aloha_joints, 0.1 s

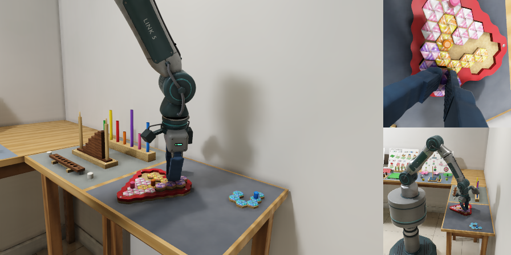R joints 29 34 112 22 29 4, 516 -216 38, 18 11 -98, 77 60 21, 10. Torso joints 135. Camera -40 -505 307, 90 39 -21, 40 -91 5
[0.504, 0.600, 1.961, 0.392, 0.500, 0.070, 0.11, 0.135]

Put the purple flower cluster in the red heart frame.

[0.504, 0.609, 1.964, 0.401, 0.489, 0.058, 0.00, 0.135]
